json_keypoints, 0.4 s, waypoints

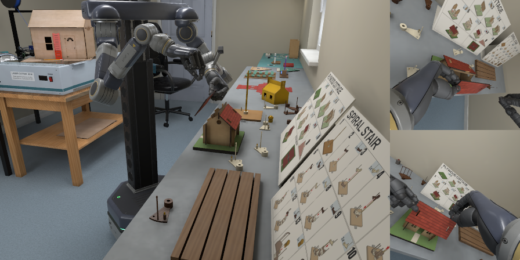R 570 -64 251, 31 25 -92, 71 58 40, 0, tips 15 44 124, 23 50 125, 6 50 125, -10 40 63, -21 39 56. L 531 34 165, 49 -83 -26, -63 -55 55, 0, tips 15 -39 124, 24 -50 125, 6 -51 125, -10 -42 57, -21 -38 54. Base. Camera 1427 -674 438, -77 54 -35, 57 82 0
{"right": {"points": [532.3, -93.7, 360.5, 562.9, -69.4, 246.6, 577.0, -57.8, 254.7], "thumb": [14.7, 43.9, 123.6], "index": [23.2, 50.0, 125.0], "middle": [5.8, 49.7, 124.5], "ring": [-9.5, 40.3, 62.8], "little": [-20.7, 39.2, 56.4]}, "left": {"points": [472.7, 134.0, 196.2, 525.1, 28.8, 170.3, 537.8, 39.7, 159.3], "thumb": [15.3, -38.6, 123.8], "index": [23.9, -50.4, 124.6], "middle": [6.0, -50.7, 125.1], "ring": [-9.9, -42.2, 56.5], "little": [-20.6, -38.1, 53.8]}, "base": [0.0, 0.0, 0.000]}

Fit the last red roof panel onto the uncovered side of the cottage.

{"right": {"points": [539.9, -97.3, 337.2, 570.2, -69.5, 224.0, 583.6, -57.3, 232.4], "thumb": [14.7, 45.9, 122.6], "index": [23.2, 49.0, 125.0], "middle": [6.0, 48.6, 124.4], "ring": [-10.0, 41.3, 60.0], "little": [-20.8, 40.8, 54.6]}, "left": {"points": [481.2, 151.7, 163.4, 529.2, 43.0, 144.1, 539.2, 51.9, 129.2], "thumb": [18.9, -70.5, 107.2], "index": [19.1, -34.8, 116.3], "middle": [4.7, -35.5, 115.3], "ring": [-10.5, -41.8, 56.7], "little": [-19.2, -38.0, 54.4]}, "base": [0.0, -0.1, 0.000]}
